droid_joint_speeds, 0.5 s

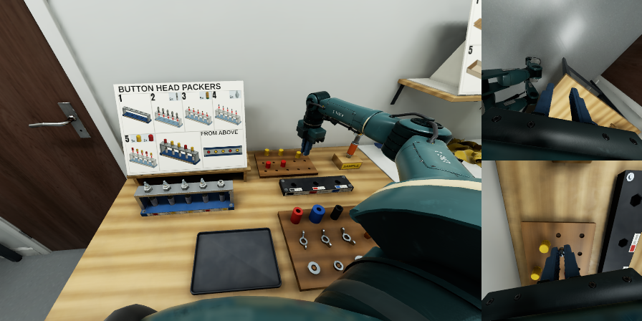R joints 73 67 -75 59 -97 87 -87, 477 -572 72, -1 -2 -100, -98 20 1, 10. L joints 143 77 -125 125 -72 98 -44, 330 330 238, 0 1 -100, 100 0 0, 29. Torso joints 380. Base. Head -30 39. Camera 103 -43 499, 67 -39 -63, -51 -86 0

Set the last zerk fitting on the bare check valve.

[0.08, 0.01, 0.04, 0.90, 0.02, 0.22, -0.89, 0.94, 0.00, 0.00, 0.00, 0.00, 0.00, 0.00, 0.00, 0.73, 0.000, 0.000, 0.000, 0.000, 0.00, 0.00]
